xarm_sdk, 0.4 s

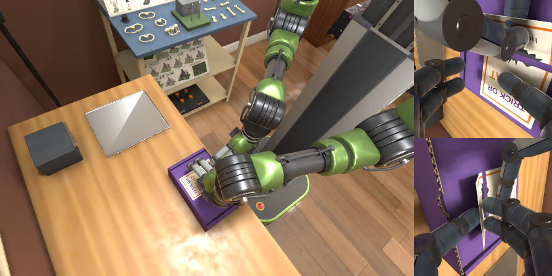R 460 -18 872, 73 2 -68, 68 2 73, 0, tips 0 -9 145, 12 8 146, -12 7 147. L 516 -29 878, 2 -69 -72, -2 72 -69, 33, tips 0 24 144, 12 -26 146, -12 -26 146. Base. Camera 680 145 1486, -36 -37 -86, -82 56 11
right.set_servo_cartesian([459.6, -18.2, 872.5, 133.0, 0.1, 91.6])
right.set_gripper_position(0)
right.move_thumb(0.0, -9.3, 145.2)
right.move_index(11.5, 7.7, 145.7)
right.move_middle(-11.5, 7.1, 146.8)
left.set_servo_cartesian([516.4, -28.8, 877.9, -136.1, 0.3, -178.3])
left.set_gripper_position(222)
left.move_thumb(0.0, 24.0, 144.5)
left.move_index(11.5, -26.2, 146.3)
left.move_middle(-11.5, -25.8, 146.4)
base.move(0.0, 0.0, 0.0)

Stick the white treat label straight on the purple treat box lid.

right.set_servo_cartesian([458.2, -18.5, 875.3, 133.1, 0.0, 91.6])
right.set_gripper_position(108)
right.move_thumb(0.0, -19.0, 145.6)
right.move_index(11.5, 13.7, 145.7)
right.move_middle(-11.5, 15.1, 146.8)
left.set_servo_cartesian([515.6, -29.3, 874.5, -136.0, 0.1, -178.3])
left.set_gripper_position(302)
left.move_thumb(0.0, 36.2, 146.9)
left.move_index(11.5, -25.8, 146.2)
left.move_middle(-11.5, -25.9, 146.3)
